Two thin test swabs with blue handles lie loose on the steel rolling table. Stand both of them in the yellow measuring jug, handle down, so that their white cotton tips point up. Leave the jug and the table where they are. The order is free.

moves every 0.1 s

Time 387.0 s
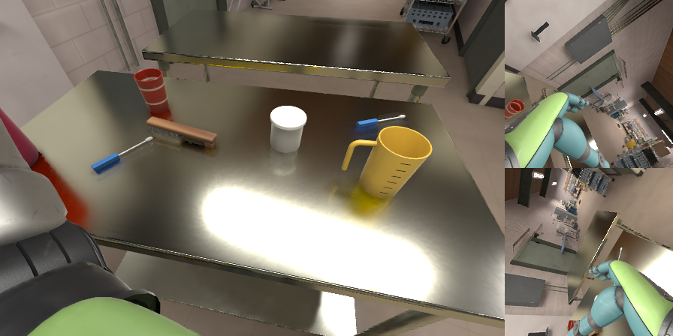C548 R591523304423493563557537574096t515488623i521606624m504606625r487607622l472604602e625593216 L486480357561494579579495439096t515512623i521394624m504394625r487393622l472396602e406520325

hold
Lm500502500
Li498500500m500519499r500511501l500502501
Li496500500m500544485r500542494l502524507
Li495500500m502556462r502564467l506554496
Lm502543456r503552448l507562468
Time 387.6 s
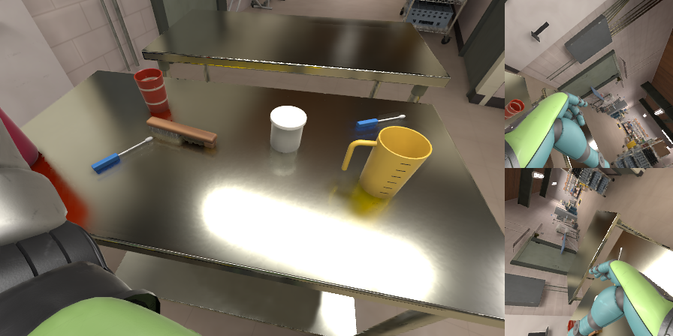C548 R591523304423493563557537574096t515488623i521606624m504606625r487607622l472604602e625593216 L486480357561494579579495439076t515512623i517395624m505447601r488448604l476435606e406520325

Li498500500m502519468r502525453l504539454
Lr501504475l501512464
Lm500501494l500500485
Li500501500m500500495r500500497l501500494
L498503502501502499500t500494501i499506501
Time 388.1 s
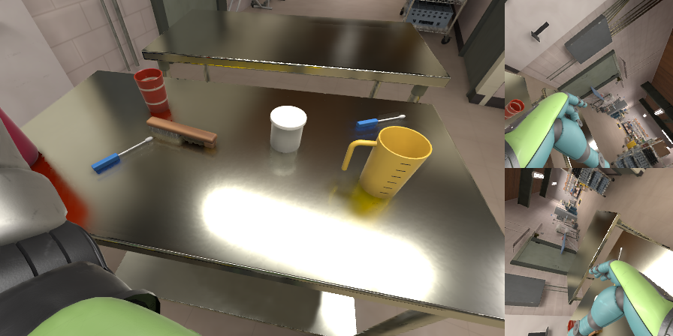C548 R591523304423493563557537574096t515488623i521606624m504606625r487607622l472604602e625593216 L486480357561494579579495439071t515512623i516396624m506457576r490460567l478461561e406520325

L496508504501506499500t500489501i499511501
L494514509502511498500t500488501i500514499
L492520512504515497500t500489499i500514493
L491525514505518497500t500490494i500513486
L492527514506519498500t500488486i501512484
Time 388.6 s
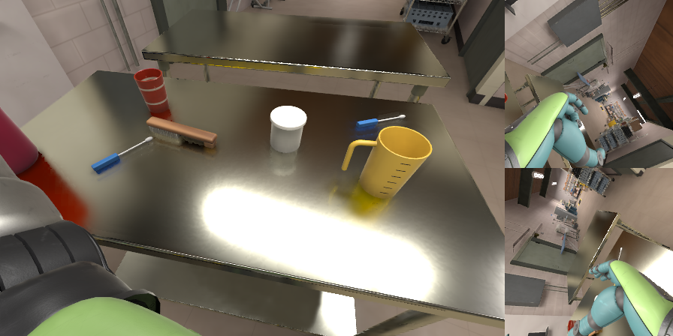C548 R591523304423493563557537574096t515488623i521606624m504606625r487607622l472604602e625593216 L483490362578486561561496421041t515494621i515418615m506456574r490460566l479461560e393538320

L495529515506518499500t500489484i501510489
L498530515507518499500t501490488i502510496
L500531515507518500500t501489494i501506499
L502533515508517501500t501490498i501505500
L506536516509516502500t500498499i500504499m500500499r500500499l500500499
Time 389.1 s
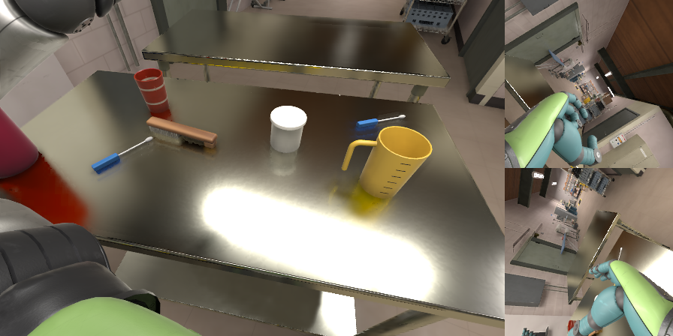C548 R591523304423493563557537574096t515488623i521606624m504606625r487607622l472604602e625593216 L484506369593480530532509406019t517477607i517430608m506456574r490460566l479461560e381561306

L510539517509516504500t500495498i501509497m500500497r500499498l500500498e496520488
L514540517509515506500t500500499i500501500m501500500r500499500l500500499e500514497
L519540516510513507500t501498500i500498501m500500501r500500501e504509505
L523540513509511508500l500500501e508508512
L525538512508509509500
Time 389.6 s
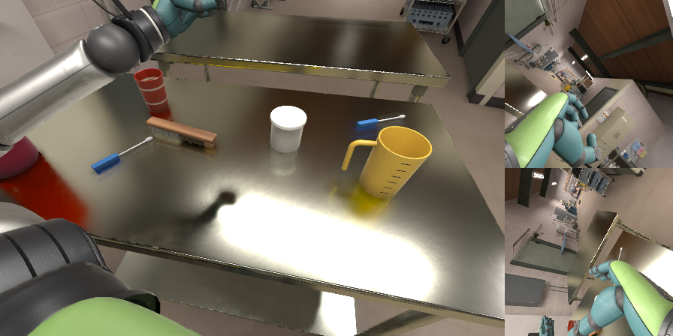C548 R591523304423493563557537574096t515488623i521606624m504606625r487607622l472604602e625593216 L494528376599489503506528404016t517475606i517431608m506456574r490460566l478461559e381569306

L526535512507506509500
L525532510505504509500
L526530509504503509500
L525528508504502509500
L524525508504500510500
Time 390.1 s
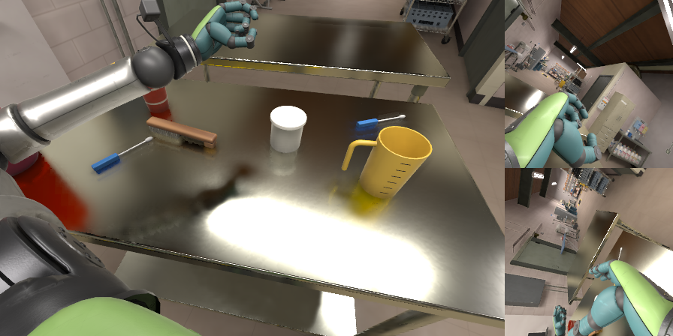C548 R591523304423493563557537574096t515488623i521606624m504606625r487607622l472604602e625593216 L508545381600505495494537407016t517475606i517431608m506456574r490460566l478461560e388571315

L524524507503500510500
L525523506502500510500
L525523506502499510500e515498516
L526523505502498511500e517503516
L530526505501498513500e521504519
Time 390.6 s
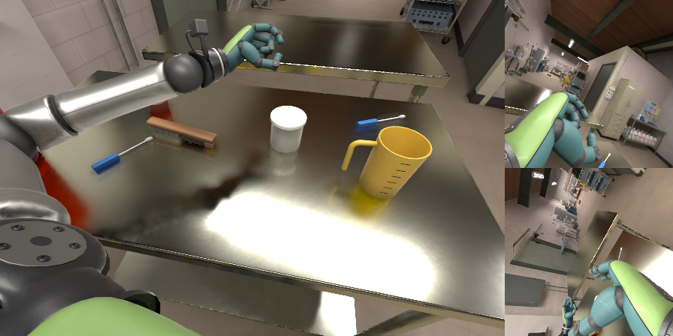C548 R591523304423493563557537574096t515488623i521606624m504606625r487607622l472604602e625593216 L522558384597525498488539409016t517475606i517431608m506456574r490460566l478461560e396569324

L535528506501497515500e527504522
L538529505501496517500e531504523
L537527505500495517500e534505523
L536526505499494517500e537505522
L536525505498494518500
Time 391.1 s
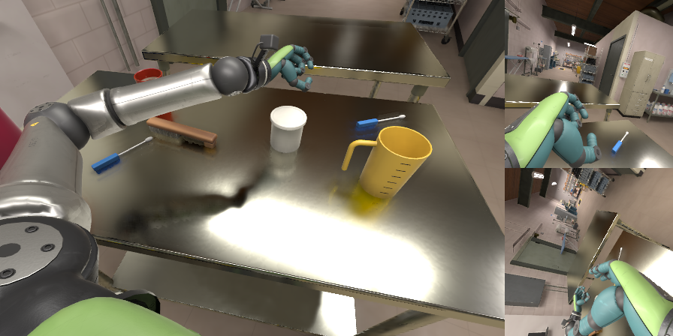C548 R591523304423493563557537574096t515488623i521606624m504606625r487607622l472604602e625593216 L541575387584553505483535408016t517475606i517431608m506456574r490460566l478461560e413572336

L534523504497494518500
L532522504496493518500
L529520504496493517500
L528519503496493517500
L525518503495493518500
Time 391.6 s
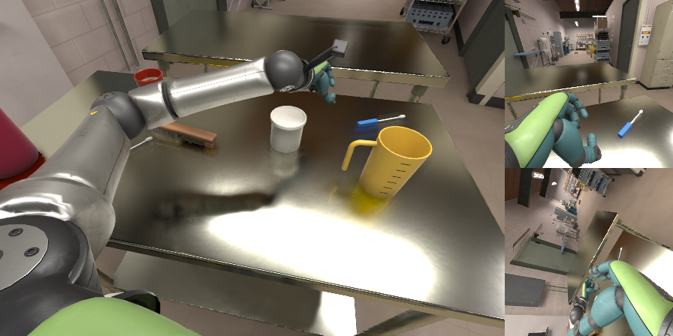C548 R591523304423493563557537574096t515488623i521606624m504606625r487607622l472604602e625593216 L557587389562578509485522404016t517475606i517431608m506456574r490460566l478461560e437572345

L523517503494493517500
L521516503493492517500
L518515504494492516500
L514511503494494514500
L510509502495495512500
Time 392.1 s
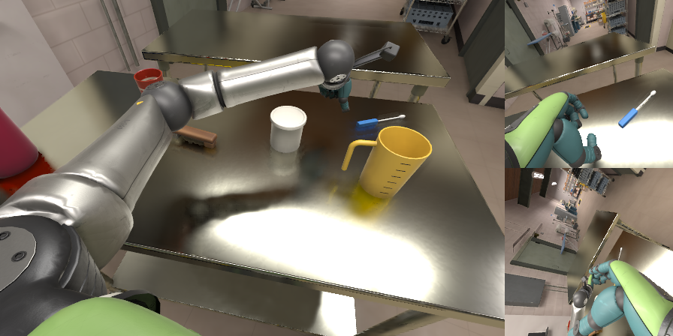C548 R591523304423493563557537574096t515488623i521606624m504606625r487607622l472604602e625593216 L566595390535594504493507401016t517475606i517431608m506456574r490460566l478461560e461568348

L506506501496496508500
L504504501498497505500
L502502501499498503500
hold
L500500500
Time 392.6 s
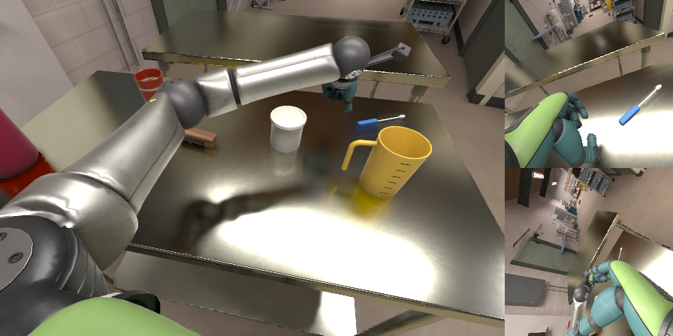C548 R591523304423493563557537574096t515488623i521606624m504606625r487607622l472604602e625593216 L567597391528596503497504400016t517475606i517431608m506456574r490460566l478461560e468566347

Le499496501
hold
hold
L507503501
L515507503
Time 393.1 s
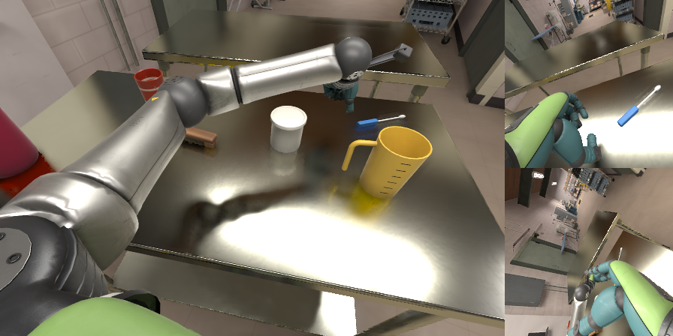C548 R591523304423493563557537574096t515488623i521606624m504606625r487607622l472604602e625593216 L569597391528596503496504400016t517475606i517431608m506456574r490460566l478461560e469565347

L522512504
L525515505
L524517505
L524519505
L521522505
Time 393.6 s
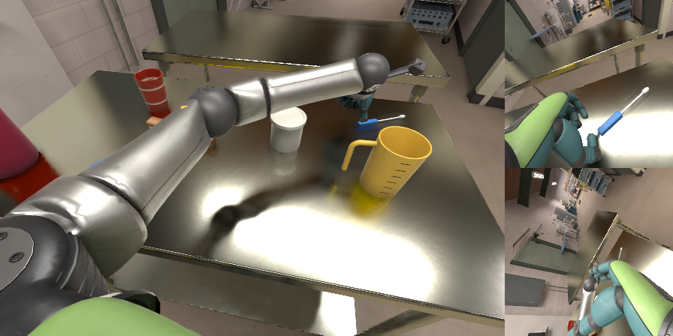C548 R591523304423493563557537574096t515488623i521606624m504606625r487607622l472604602e625593216 L582606394528596503496504400016t517475606i517431608m506456574r490460566l478461560e483568343

L518524504
L511520502
L505513501
L502507500
hold
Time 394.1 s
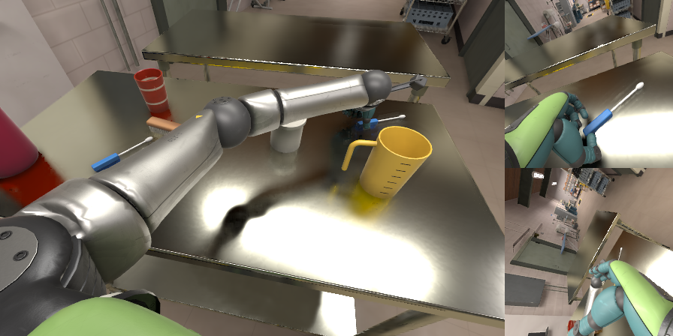C548 R591523304423493563557537574096t515488623i521606624m504606625r487607622l472604602e625593216 L586614395528596503496504400016t517475606i517431608m506456574r490460566l478461560e490572340

L500500500
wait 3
L500501500
L500503500
L500505500
L500505500
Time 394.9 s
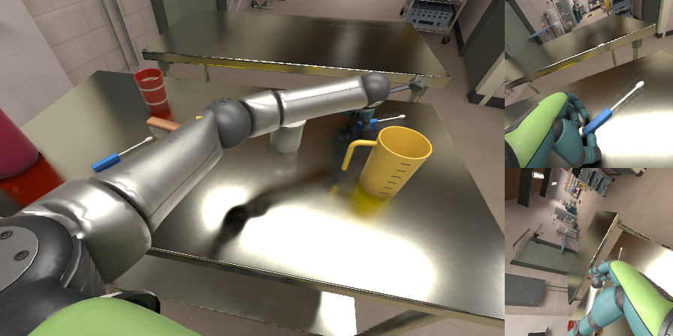C548 R591523304423493563557537574096t515488623i521606624m504606625r487607622l472604602e625593216 L586616395528596503497504400016t517475606i517431608m506456574r490460566l478461560e490572340

L500505500
L500505500
L500505500
L500505500
L500506500
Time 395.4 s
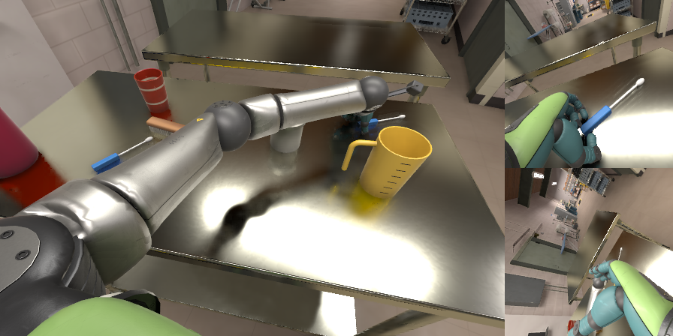C548 R591523304423493563557537574096t515488623i521606624m504606625r487607622l472604602e625593216 L586618395528596503497504400016t517475606i517431608m506456573r490460566l478461560e490574340

L500500500
Lm500500502
hold
hold
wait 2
Lt500496500i500504500
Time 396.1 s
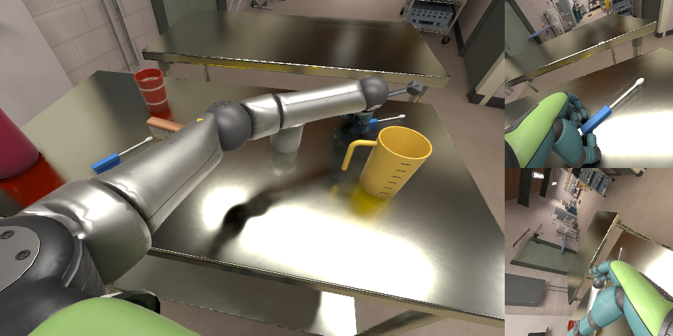C548 R591523304423493563557537574096t515488623i521606624m504606625r487607622l472604602e625593216 L586618395528596503497504400016t518475606i517431608m506456574r490460566l478461560e490574340

Lt500495500i500505500
Li500505500
L500501500t500497500i501505500
Li501505500
Lt500498500i501505500
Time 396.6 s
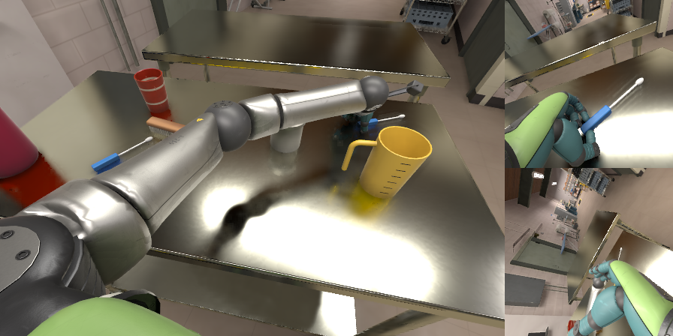C548 R591523304423493563557537574096t515488623i521606624m504606625r487607622l472604602e625593216 L586618395528596503497504400007t518470606i518439608m506456574r490460566l478461560e490574340

Lt500503500i501505500
Li500503500
Lt500498499i500502499m500500499r500500499
Lt500494498i500503497m500500497r500500497l501499498
Lt501492498i501504497
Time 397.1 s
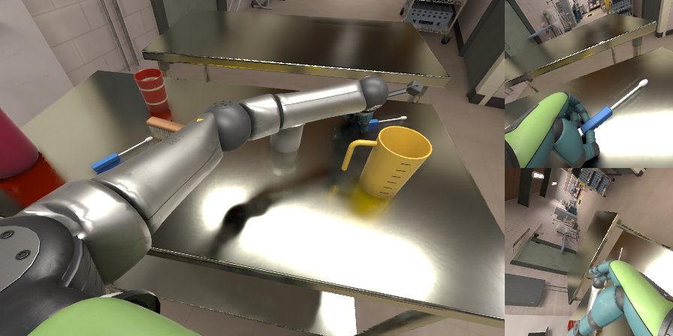C548 R591523304423493563557537574096t515488623i521606624m504606625r487607622l472604602e625593216 L586618395528596503497504400005t518469606i518441607m506456572r490460565l479461559e490574340

Lt500495498i501505497m500500497r500500497l501499497
Lt500495498i501507497m500500497r500500497
L498499501500501500500m500500497r500500497l500500498
L493497504500503500500m500500497r500500497l500500498
L487495507500505500500t501496498m500500497r500500497l500500498
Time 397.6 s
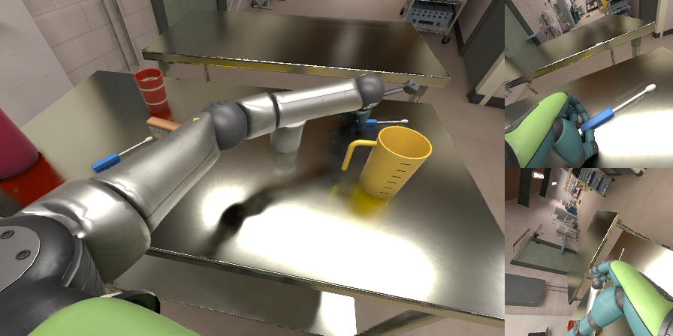C548 R591523304423493563557537574096t515488623i521606624m504606625r487607622l472604602e625593216 L584617396528596502494504400004t517468606i518441608m506456568r490460560l479460555e488574340

L479494511500507500500
L473494514500509500500m500500497r500499497l500499498
L468495517500511500500
L466496518500512500500
L465497519500513500500m500499498r500499499l500499498e465497507
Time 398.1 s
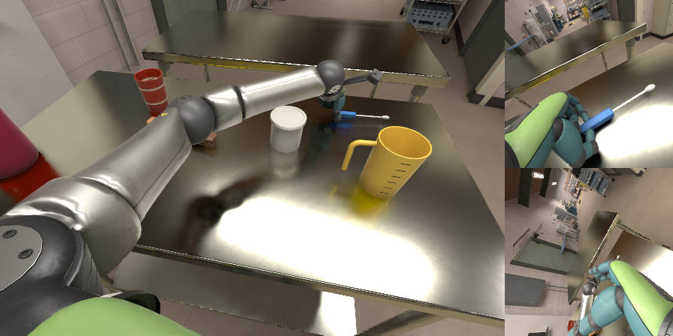C548 R591523304423493563557537574096t515488623i521606624m504606625r487607622l472604602e625593216 L568614404528596497475504403004t517468607i518441608m506456564r490459557l478459553e471574345

L466498518500513500500e468496505
L465498519500512500500
L465500518499512500500r499499499
L465502519500512500500
L468504517500511500500
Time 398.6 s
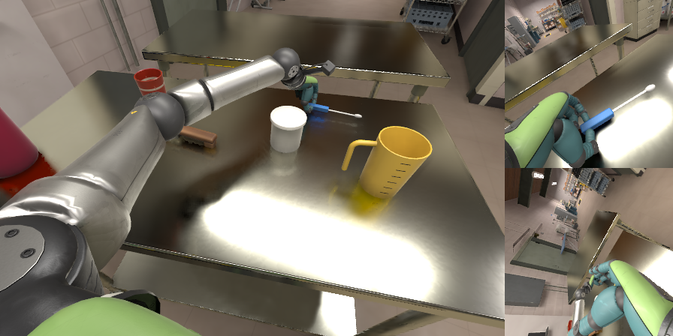C548 R591523304423493563557537574096t515488623i521606624m504606625r487607622l472604602e625593216 L549615414526596490453504412004t517468607i518441608m506455563r490458556l478458551e456573347

L473504515500510500500
L480503511500507500500
L486503507500505500500
L492503504500503500500
hold
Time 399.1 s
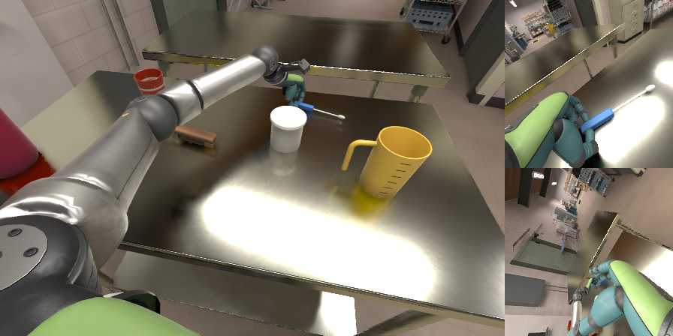C548 R591523304423493563557537574096t515488623i521606624m504606625r487607622l472604602e625593216 L541616418525596487444504417004t517468607i518441608m506455563r490458556l478458551e452575347

hold
L500500500
hold
Lt501497498i501504498
L500501500t500499500i500501500
L500502500t500501500i500499500
L500502500500501500500t500502500i500499500
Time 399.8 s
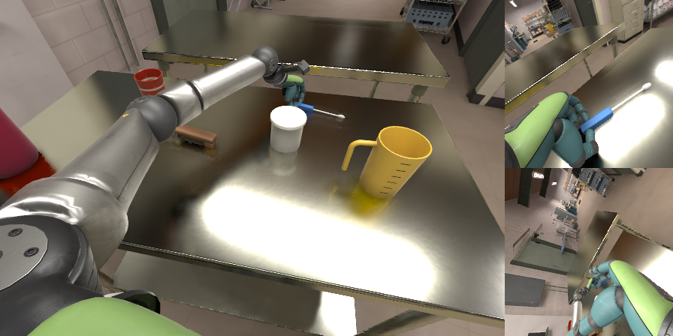C548 R591523304423493563557537574096t515488623i521606624m504606625r487607622l472604602e625593216 L541617418525596487444504417006t517468607i518440608m506455563r490458556l478458551e452575347

L501499500t500503501i500498500
L502492501499499501500t500504501i500498499
L505487501498498503500t500505499i499494499m500501503r500501502l500501502
L509486501498497506500t500502499m500501507r500501504
L514486501497496510500i499497500m500501509l501502506
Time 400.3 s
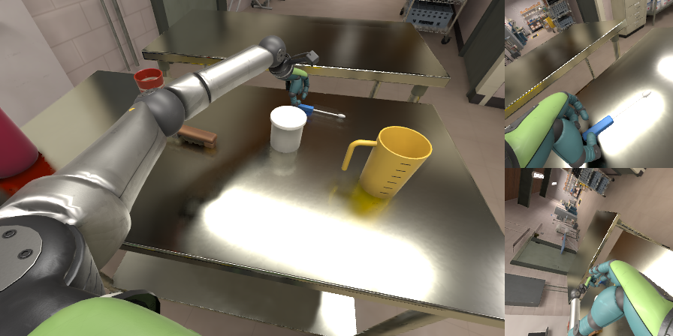C548 R591523304423493563557537574096t515488623i521606624m504606625r487607622l472604602e625593216 L543612419519597486446498416013t517473606i517434607m506456567r490459559l478459553e457571347

L519485499497495514500r500501506l501501503
L524484495499495517500m500500505
L526488489502496518500r500501505l501501503
L525494485505498518500r500500502e541481492
L523499483507500517500r500500502
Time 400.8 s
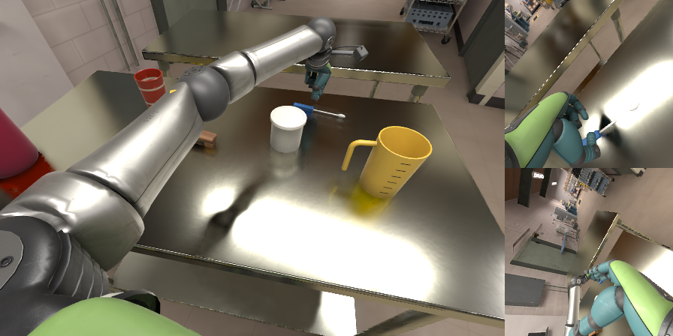C548 R591523304423493563557537574096t515488623i521606624m504606625r487607622l472604602e625593216 L555606414489599489455486412012t517473607i517434608m506457574r490460565l479461558e480560345

L521503481510501515500l500500502
L518507480512502514500
L514510482513502513500
L512511483514503512500
L510511485514503510500
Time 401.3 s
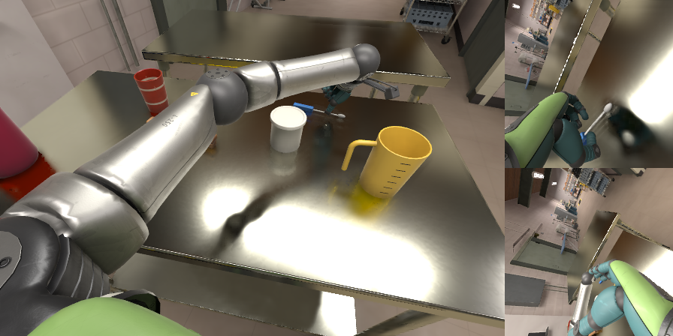C548 R591523304423493563557537574096t515488623i521606624m504606625r487607622l472604602e625593216 L562610405466593514454496411012t517473607i517434608m506457574r490460566l479461560e488560342

L506509489512502508500
L504508493509501506500
L504508495506501504500
L504507496503501502500
hold
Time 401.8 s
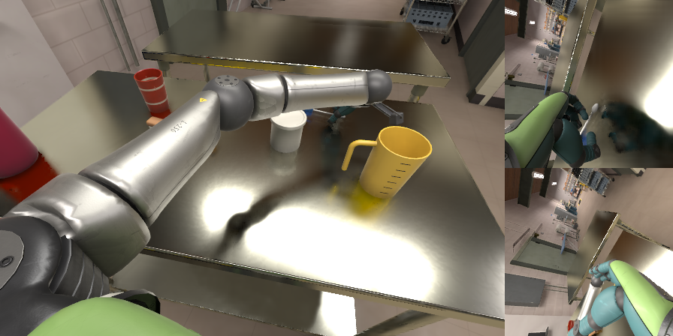C548 R591523304423493563557537574096t515488623i521606624m504606625r487607622l472604602e625593216 L564614402459587526452504412012t517473607i517434608m506457574r490460566l479461560e491562341

L500501500
hold
hold
L501494503
L503489506
L506493512
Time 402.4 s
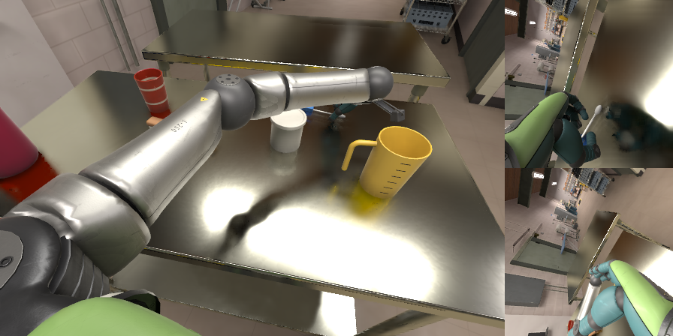C548 R591523304423493563557537574096t515488623i521606624m504606625r487607622l472604602e625593216 L565612404459587526452504412012t517473607i517434608m506457574r490460566l479461560e492561341

L507502515
L506508511
L503509506501500500500
L500506502
hold
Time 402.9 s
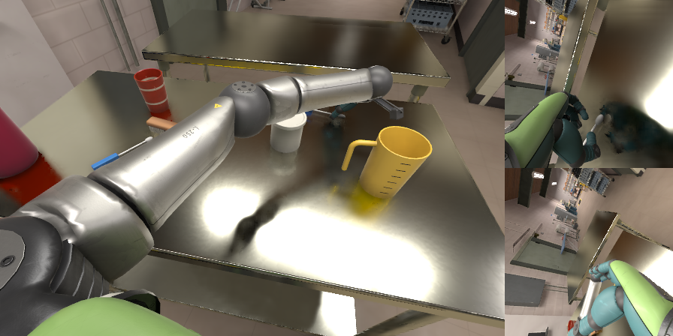C548 R591523304423493563557537574096t515488623i521606624m504606625r487607622l472604602e625593216 L567614408459587526452504412012t517473607i517434608m506457574r490460566l479461560e498563338

hold
hold
L501502500
L501504500
L501506499e502499499
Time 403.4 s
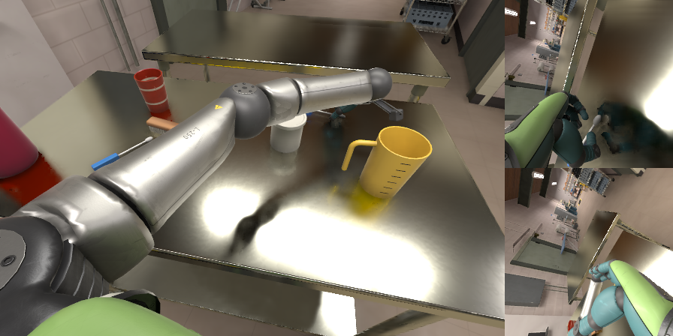C548 R591523304423493563557537574096t515488623i521606624m504606625r487607622l472604602e625593216 L567616408459587526452504412012t517473607i517434608m506457574r490460566l479461560e498564337

L500505499
L500505500
L500506500
L500506500
L500500500
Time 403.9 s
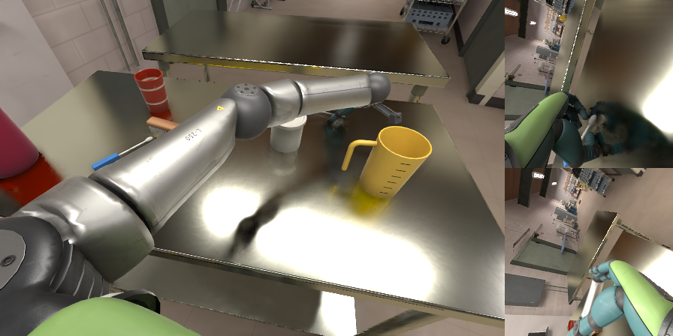C548 R591523304423493563557537574096t515488623i521606624m504606625r487607622l472604602e625593216 L567617408459587526452504412012t516472606i517434608m506457574r490460566l479461560e499564337

hold
hold
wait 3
Lt501496500i501504500
Lt501495500i501505500
hold
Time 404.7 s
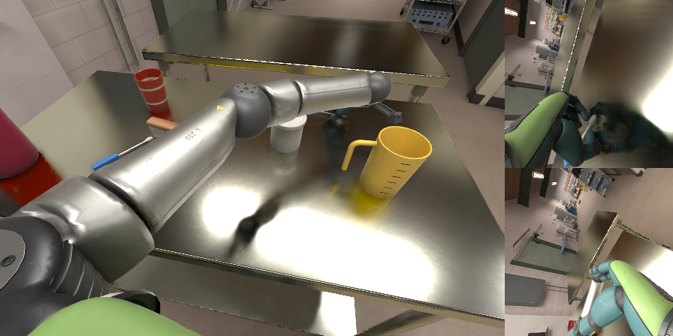C548 R591523304423493563557537574096t515488623i521606624m504606625r487607622l472604602e625593216 L567617408459587526452504412007t517469606i518437608m506457574r490460566l479461560e499564337

Lt500497500i500505500
Li500505500
Li500505500
L500501500t500498500i501505500
Lt500497500i500505500
